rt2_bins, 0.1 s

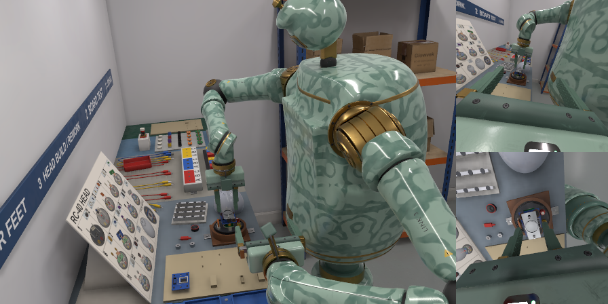R 300 -171 99, 0 -2 -100, -100 -1 0, 41. L 243 144 208, 2 -100 -1, -100 -2 0, 110. Base. Camera 380 923 718, -8 -92 -37, -99 11 -7

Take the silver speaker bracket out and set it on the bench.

0 128 128 126 128 128 128 161 128 128 128 128 128 128 0 128 128 128
